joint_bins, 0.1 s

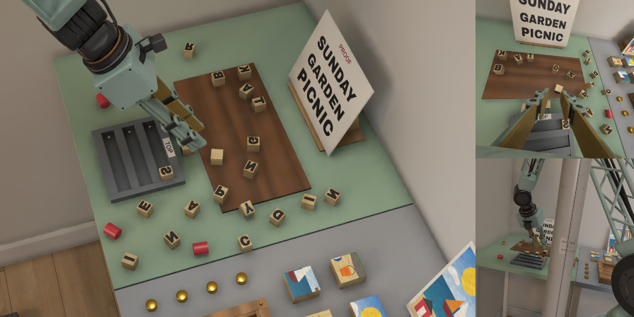R joints -47 33 121 -67 34 116, 632 394 77, 50 -23 -84, -19 -97 15, 33. Torso joints 16. Camera 397 -495 1274, 20 55 -81, 94 -33 1

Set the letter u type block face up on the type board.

127 127 136 102 125 153 48 128
